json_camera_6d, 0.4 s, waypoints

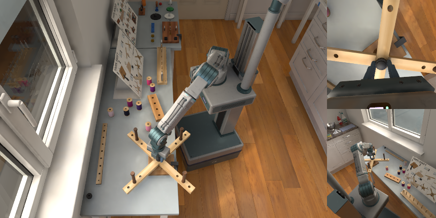R -26 260 1324, -1 61 79, 86 41 -31, 33. Base. Camera 2065, 0 -61 -79
{"arm": {"position": [-0.026, 0.260, 1.324], "rotation": [0.515, -0.677, 0.525, 0.857, 0.411, -0.310], "gripper": 0.033}, "base": [0.000, 0.000, 0.000]}

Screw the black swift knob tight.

{"arm": {"position": [-0.026, 0.260, 1.325], "rotation": [0.911, -0.324, 0.256, 0.413, 0.724, -0.553], "gripper": 0.023}, "base": [0.000, 0.000, -0.001]}
